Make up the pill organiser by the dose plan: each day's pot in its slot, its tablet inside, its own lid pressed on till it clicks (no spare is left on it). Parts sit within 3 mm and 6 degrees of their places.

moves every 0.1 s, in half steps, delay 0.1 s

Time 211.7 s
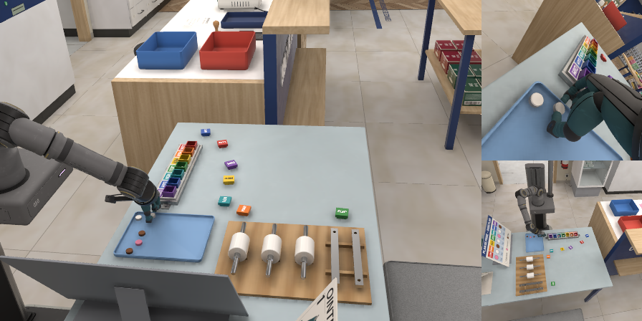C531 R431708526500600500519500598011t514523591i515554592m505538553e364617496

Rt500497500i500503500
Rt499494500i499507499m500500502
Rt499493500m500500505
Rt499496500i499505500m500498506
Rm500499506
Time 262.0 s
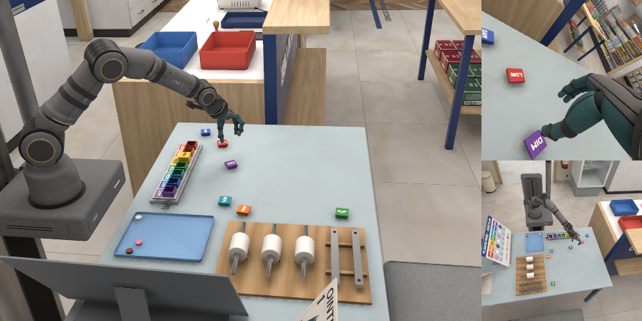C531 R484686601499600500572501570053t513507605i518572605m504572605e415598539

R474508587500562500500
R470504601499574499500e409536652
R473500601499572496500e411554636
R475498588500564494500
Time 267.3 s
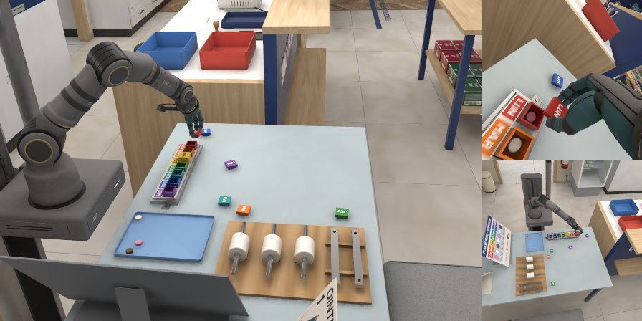C531 R453690618501600499523501597028t512519604i516560605m503560605e419600535

hold
hold
hold
hold
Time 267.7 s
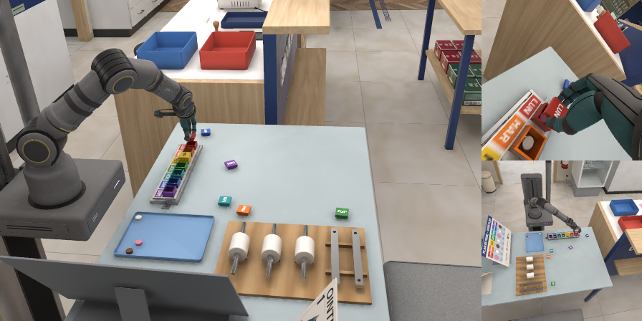C531 R449693617500600500513500599028t512519604i516560605m503560605e421602531

R500502497t501528490i501480494
R502506496
R502510496
R502512496
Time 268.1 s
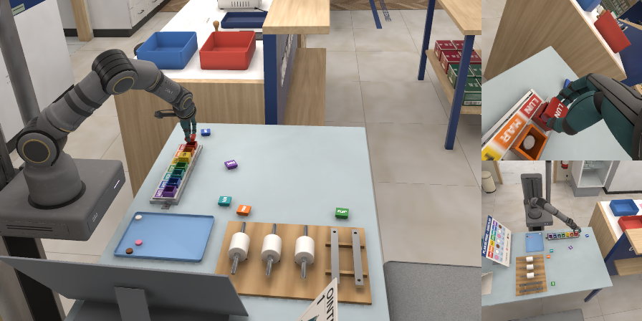C531 R449694617500600500513500599028t510519604i519559605m503561605e421603531

R502514496
R500514497
R500512497t505529490i498482494m500489496
R500512497
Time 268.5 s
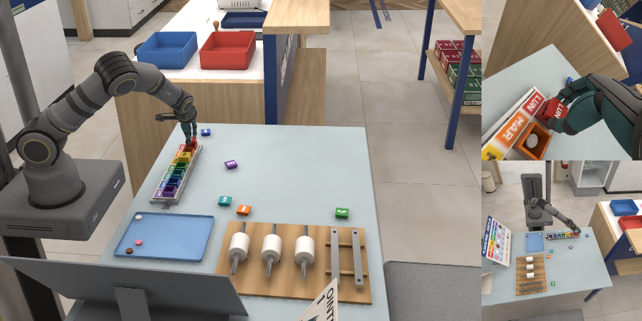C531 R449696617500600500513500599028t510519604i519559605m503561605e422604532

R500512497
R500516497
R501516499
R500518497
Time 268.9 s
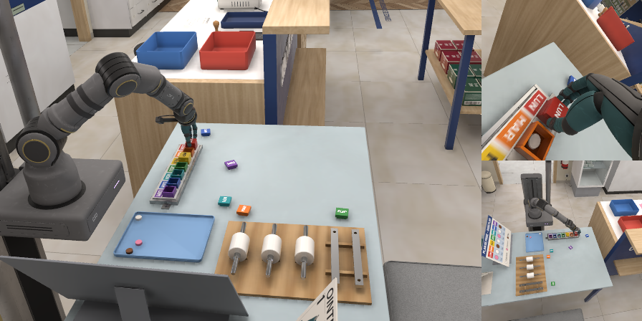C531 R449698617500600500513500599028t511519604i518559605m503560605e423605532

R500520497
R500524497
R503500500500500500500
R501498499
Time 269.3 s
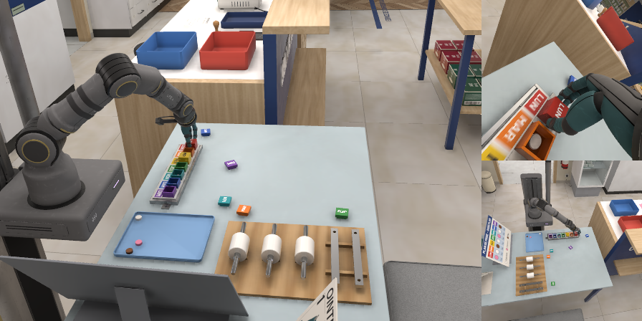C531 R449698617501600501513499599028t511519604i518558605m503559604e423605532

R501500499
hold
hold
hold
R501500499
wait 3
Rt503528490m501491497
Rt501514497i500491498m500496499
Rt500499500i500501500m499500500
Rm499501500
Rt500499500i500502500m500502500
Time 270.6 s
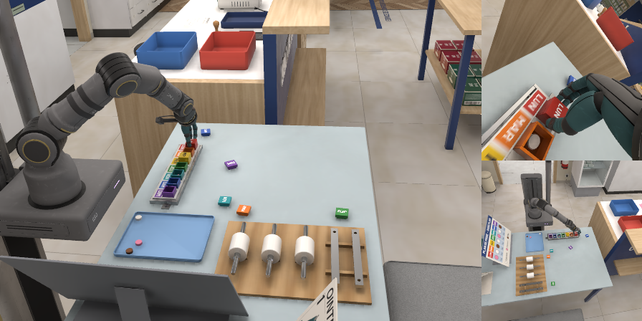C531 R450698617501600500513499599030t512517605i518560605m503560605e423605532

Rt500499500i500502500m500502500
Rt500497500i500503500m500503500
Rt500496500i500503500m500504500
R499498499t500498500i500501500m500501500
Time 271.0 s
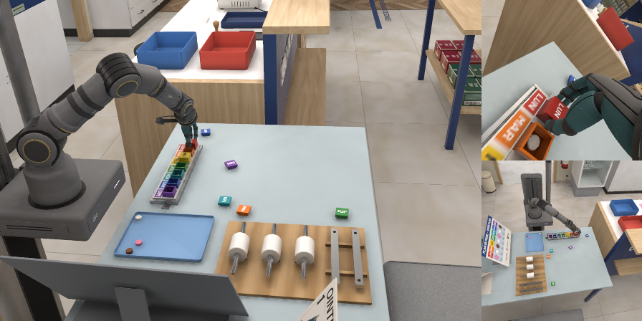C531 R450698617501600500513500599036t512515605i518563605m503564605e423605532

R502480493t500492499i500505500m500505500
R505452485499500501500t501488499i500508500m500507500
R516442464499512501500
R529454440500532500500t501495500m501504500
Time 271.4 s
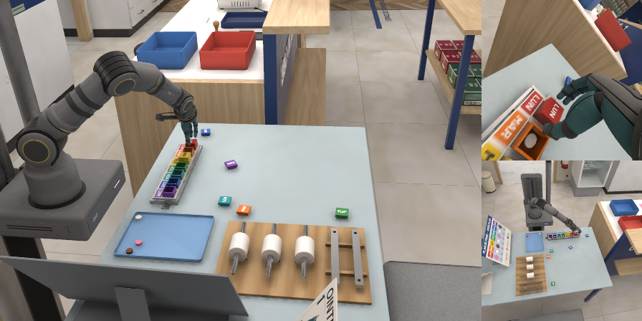C531 R451692615500600500515500599052t512505604i518570605m503570605e421602529

R543474414500550500500t500501501
R552488397500560500500
R557494388499564501500
R560496385500564500500
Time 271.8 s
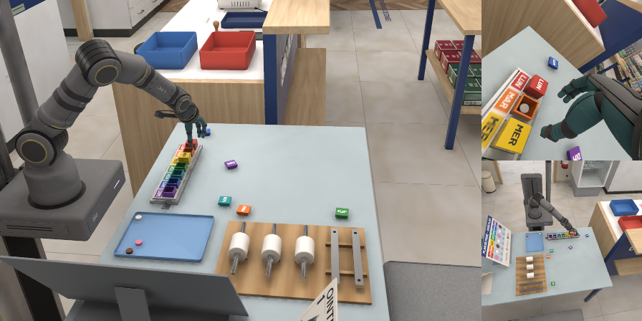C531 R459689598500600500547500589053t512506605i518571605m504571605e412593525

R560496382500564500500
R560498382500564500500
R560498382500564500500
R562496384499564501500
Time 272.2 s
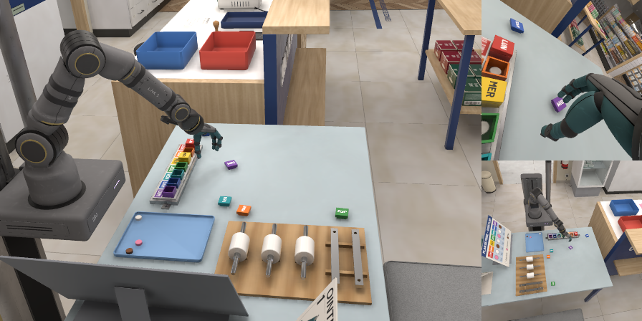C531 R469689577500600500577500564052t512506605i518571605m504571605e406588525

R562496384499564501500
R560496385499564499500
R559496384499562499500
R562496384499562499500
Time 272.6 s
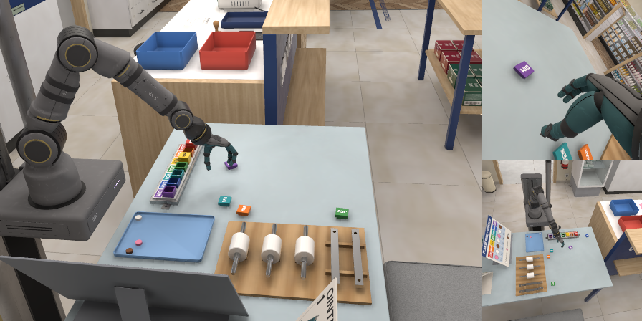C531 R479688557499600501596500529052t512506605i518571605m504571605e403586529

R562496384499564501500
R562498384497564500500
R557496391497560500500
R551496402499554499500
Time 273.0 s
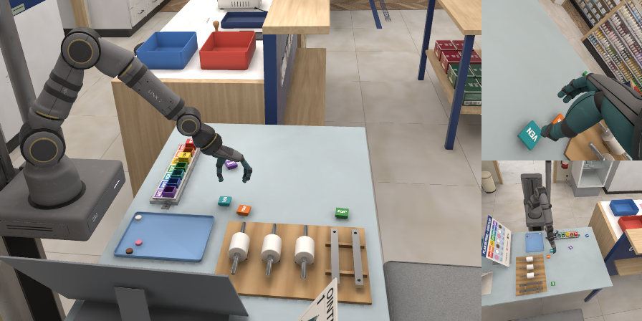C531 R490688537499600501600501491052t512506605i518571605m504571605e405589536

R537498428499538499500
R521500461499520499500
hold
hold
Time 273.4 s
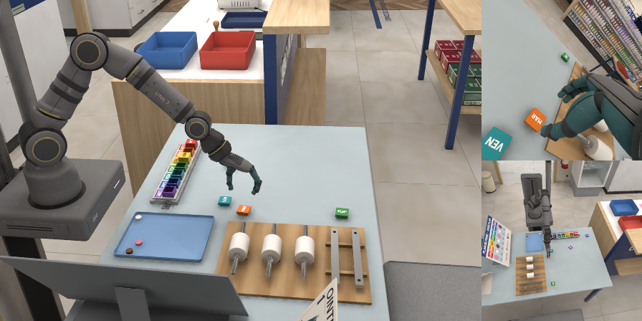C531 R494688528500600501597501474052t512506605i518571605m504571605e408592539

hold
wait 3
R499502499
hold
hold
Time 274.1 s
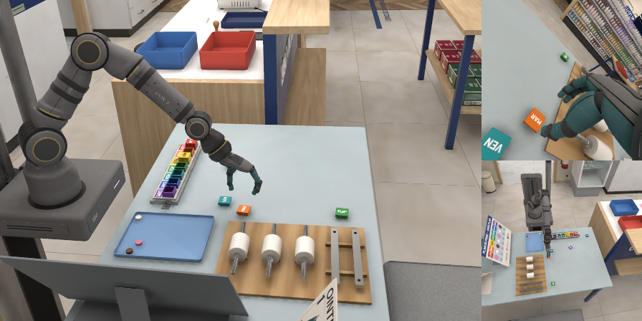C531 R494688528500600501597500474052t512506605i518571605m504571605e408592539

hold
R501524499500502500500
R501548499499504501500t500501500i500498500m500498501
R501568499t501502500m500499500
